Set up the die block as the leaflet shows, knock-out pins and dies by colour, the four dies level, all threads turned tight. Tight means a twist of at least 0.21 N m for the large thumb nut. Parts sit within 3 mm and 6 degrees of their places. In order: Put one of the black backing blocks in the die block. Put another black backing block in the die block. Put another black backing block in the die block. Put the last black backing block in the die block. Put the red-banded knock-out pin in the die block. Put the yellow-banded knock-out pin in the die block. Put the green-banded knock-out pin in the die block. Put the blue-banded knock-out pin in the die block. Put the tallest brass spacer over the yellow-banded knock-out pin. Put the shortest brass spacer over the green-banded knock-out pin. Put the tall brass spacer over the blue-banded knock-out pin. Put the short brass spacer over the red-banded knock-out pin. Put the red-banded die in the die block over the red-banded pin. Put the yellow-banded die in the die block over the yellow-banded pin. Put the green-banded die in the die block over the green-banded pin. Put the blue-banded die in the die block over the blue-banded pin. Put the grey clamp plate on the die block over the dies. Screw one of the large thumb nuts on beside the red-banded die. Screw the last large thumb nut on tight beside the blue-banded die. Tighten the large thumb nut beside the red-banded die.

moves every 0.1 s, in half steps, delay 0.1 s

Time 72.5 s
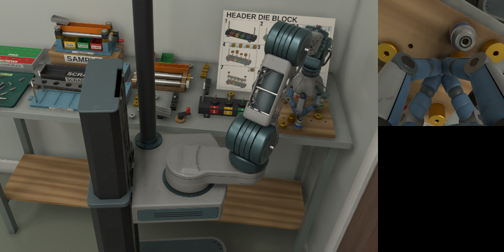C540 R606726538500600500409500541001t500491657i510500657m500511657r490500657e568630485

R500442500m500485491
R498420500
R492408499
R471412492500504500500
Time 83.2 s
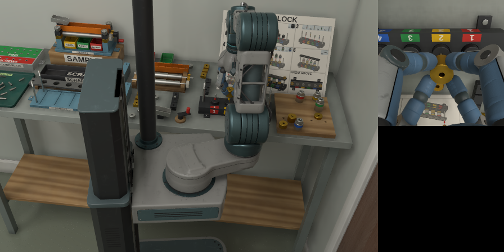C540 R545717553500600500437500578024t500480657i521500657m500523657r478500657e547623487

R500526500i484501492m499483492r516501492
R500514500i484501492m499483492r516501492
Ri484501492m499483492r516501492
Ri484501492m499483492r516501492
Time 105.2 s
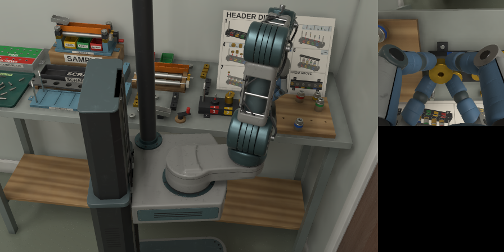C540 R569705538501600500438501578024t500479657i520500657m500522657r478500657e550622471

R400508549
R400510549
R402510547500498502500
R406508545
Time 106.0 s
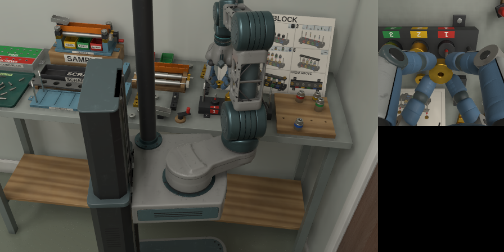C540 R532709555501600500437501578024t500479657i520500657m500522657r478500657e544623487

R500500500
hold
R500502500
R500514498
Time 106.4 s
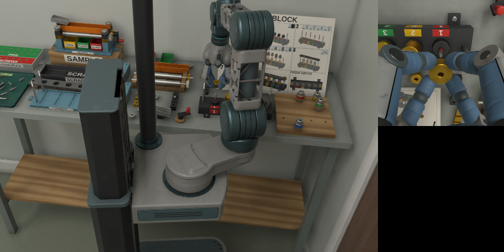C540 R532709555500600500437500577024t500479657i520500657m500522657r478500657e544623487

R500528498
R500536498
R500538500
R500540498
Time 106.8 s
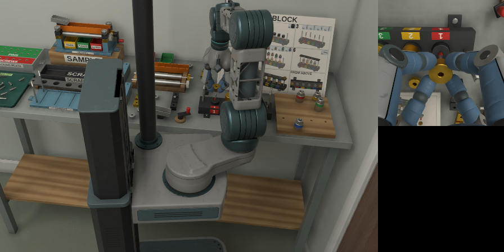C540 R532715555500600500437500577024t500479657i520500657m500522657r478500657e543623490

R500538498
R500534498
R500528500
R500516500
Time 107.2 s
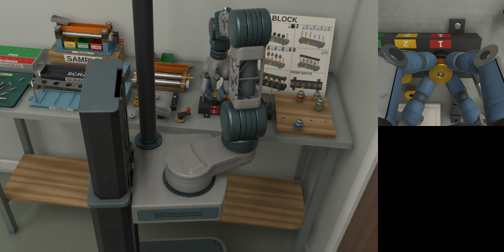C540 R532723555500600500437500577024t500479657i520500657m500522657r478500657e543624493

hold
hold
hold
R500500500500502500500t500508497i488500495m500487494r511500495
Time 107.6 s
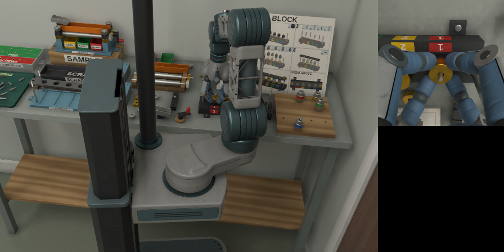C540 R532725555500600500437500577024t500479657i520500657m500522657r478500657e543624493

Rt500503499i496500498m500495498r504500498
R500498500500502500500t500499500i501500500m500501500r499500500
Rt500497500i503500500m500503500r497500500
R500500500t500495500i505500500m500505500r495500500
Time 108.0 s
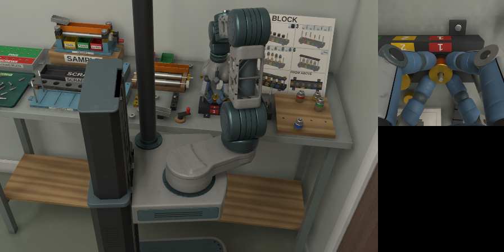C540 R532725555500600500438500578027t500478657i522500657m500523658r476500657e543624493

Rt500493500i507500500m500506500r493500500
Rt500495500r496500500
Rm500503500
R500494500i501500500m500501500r500500501
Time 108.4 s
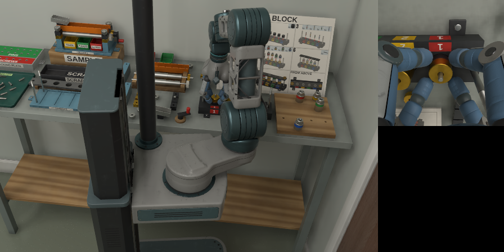C540 R532725555500600500438500578039t500471657i528500657m500529658r471500657e543624493

R500468500
R504442500500498500500
R522428508
R545432519
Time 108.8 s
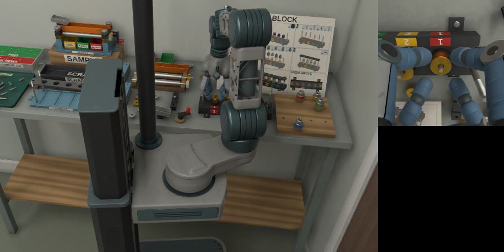C540 R533716555500600500437500578039t500471657i529500657m500529658r471500658e544623489

R572458533
R593488543
R603504544
R605508540500502500500
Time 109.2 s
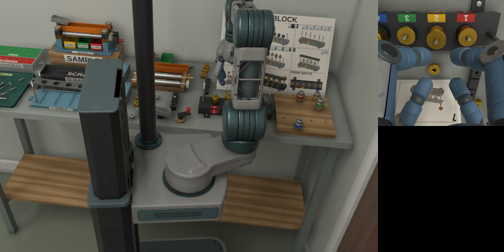C540 R549709563500600500437500578039t500471657i529500657m500529658r471500658e547624495

R608510530
R611512520e542522529
R612512510
R612510504
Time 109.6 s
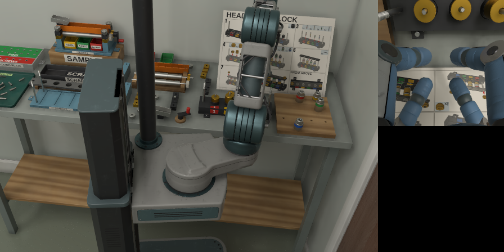C540 R572711569499600499438500578039t500471657i529500657m500529658r471500658e556629502

R610510498
R611512492
R609510486
R603510484
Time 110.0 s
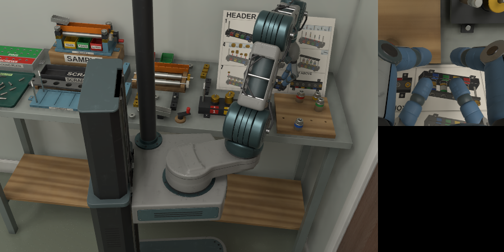C540 R596713568499600499438500578039t500471657i529500657m500529658r471500658e566634506

R583508484500502498500
R559506488
R529502494
R508500499
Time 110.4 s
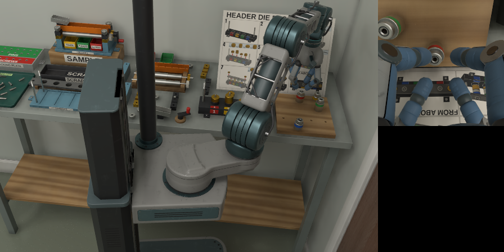C540 R613715566499600499438500579039t500471657i529500657m500529658r471500658e572638508

hold
hold
R500516500
R500534500502500500500
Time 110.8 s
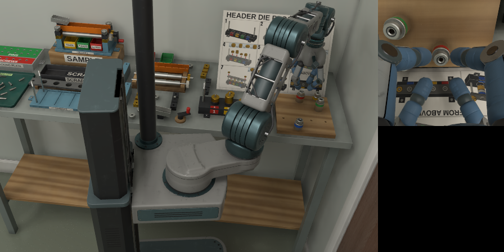C540 R613715566500600500438500579039t500471657i529500657m500529658r471500658e572638508

R500546502
R500548500t500505500i495500500m500495500r506500500
R500542500
R500530498t500505500i495500500m500495500r506500500
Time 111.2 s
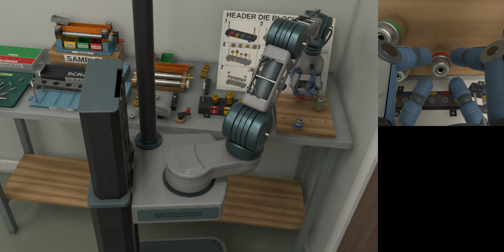C540 R613724566500600500438500579036t500473657i527500657m500528658r473500658e574640509

R500514498t500505500i495500500m500495500r506500500
R500504500t500505500i495500500m500495500r506500500
Rt500505500i495500500m500495500r501500500
Rt500502499i496500498m500495498r505500497
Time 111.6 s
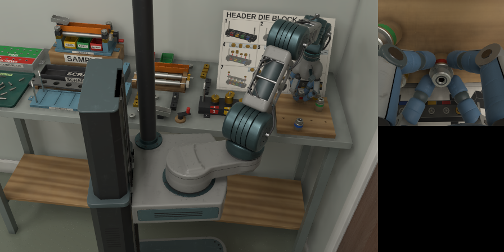C540 R613727566500600500438500579026t500478658i522500658m500523659r477500659e574640509

Rt500506496i489500494m500488494r513500493
Rt500510494i484500491m500483491r518500491
R498496500t500508496i487500494m500487494r514500494
R500472500m500488494
R500444500i487500494m500487493r514500493
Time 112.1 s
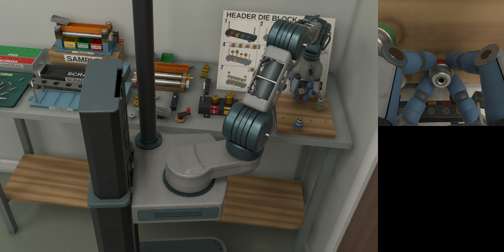C540 R613727566500600500438500579024t500479657i521500657m500522657r479500657e574640509

R500418500t500509496i485500493m500485492r516500492
R494406500m500484492r517500492
R462422495t500511495i483500491m500482491r519500491
R426450491
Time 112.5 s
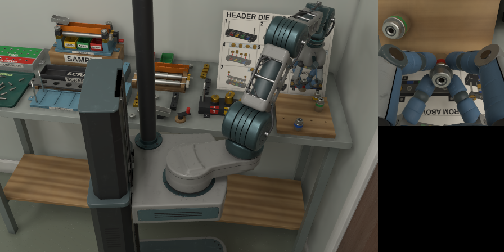C540 R612710566500600501439499579024t500479657i521500657m500522657r479500657e570635505

R405474489
R401486489
R399494487
R397496486
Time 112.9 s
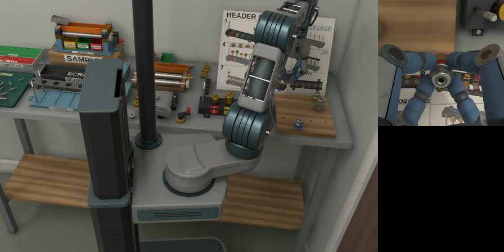C540 R592704563501600501438500579024t500479657i521500657m500522657r479500657e559628497

R397498488498498502500
R397498488
R397500488
R397500488
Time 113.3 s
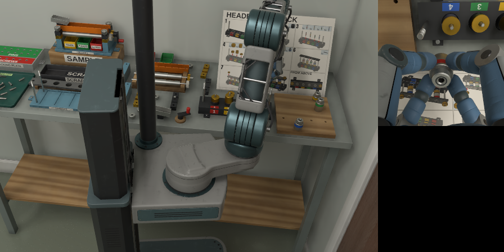C540 R569704560500600500438500578024t500479657i521500657m500522657r479500657e551624491

R399500489
R399498489
R401498487500498502500
R407500489
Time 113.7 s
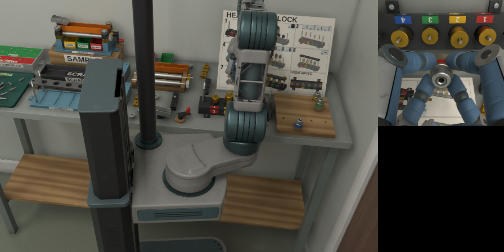C540 R547704557500600500438500578024t500479657i521500657m500522657r479500657e546623486

R424500490
R444498494
R470498496
hold
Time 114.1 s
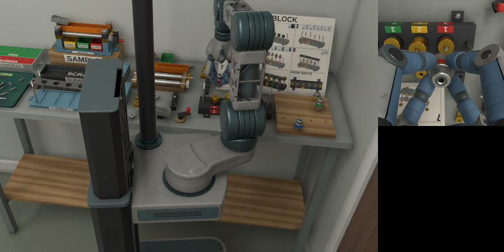C540 R532704555500600500437500578024t500479657i521500657m500522657r479500657e544622486

hold
hold
hold
R502510500
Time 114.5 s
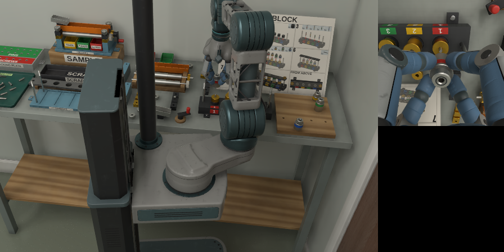C540 R532705555500600500437500578024t500479657i521500657m500522657r479500657e544622486

R502522500
R502528500
R500530500
R500532500
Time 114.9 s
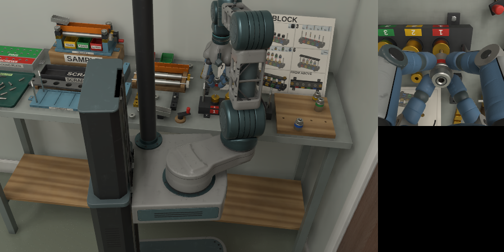C540 R532710555500600500437500578024t500479657i521500657m500522657r479500657e544622488

R500532500
R500526500
R500518500
R500510498
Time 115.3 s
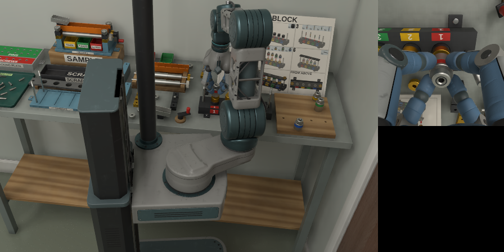C540 R532716555500600500437500578024t500479657i521500657m500522657r479500657e543623490

hold
hold
R500500500t500508497i487500494m500487494r514500494
R500500500500502500500t500503499i496500498m500495498r505500498
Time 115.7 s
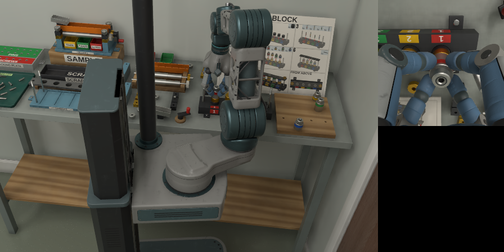C540 R532717555500600500437500578024t500479657i521500657m500522657r479500657e543623490

Rt500499500i501500500m500501500r499500500
Rt500497500i503500500m500503500r497500500
Rt500495500i505500500m500505500r495500500
Rt500493500i506500500m500506500r493500500
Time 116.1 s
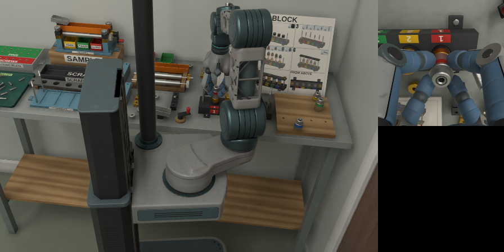C540 R532717555500600500438500578030t500476657i524500657m500525657r476500658e543623490

Rt500495500
Rm500502500r497500500
R500496500i501500500
R500472500
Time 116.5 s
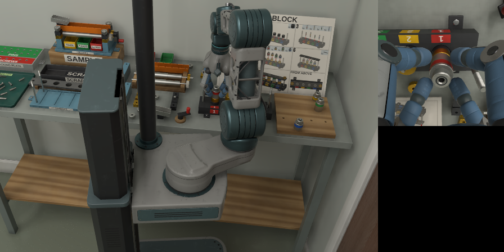C540 R532717555500600500438500578039t500471657i529500657m500529658r471500658e543623490

R502444500500498500500
R512424501
R530420502
R564446507
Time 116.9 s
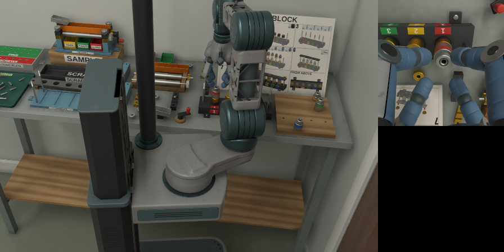C540 R535702556499600500437499578039t500471657i529500657m500529658r471500658e544622485

R591478511
R603500514
R605510514
R603518512500502498500
